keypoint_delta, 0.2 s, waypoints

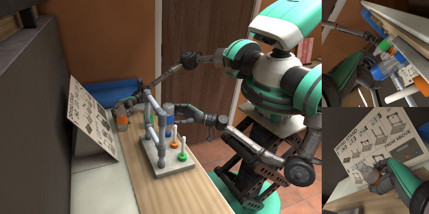R -191 542 836, 2 28 -96, -100 2 -1, 47, tips 15 16 124, 24 77 125, 7 79 125, -10 40 62, -21 40 56. L 60 504 756, -93 -11 -34, 35 -2 -94, 66, tips 14 -6 124, 21 -87 125, 4 -87 125, -13 -88 122, -28 -88 109. Camera 639, 0 51 86, 100 -1 0

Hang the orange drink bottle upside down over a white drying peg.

R501476492487508502517503500t501511499i500495499m500494499r500500497l500500499 L545500490497501503499501513t500501500i500499500m500500500r500499500l500498499
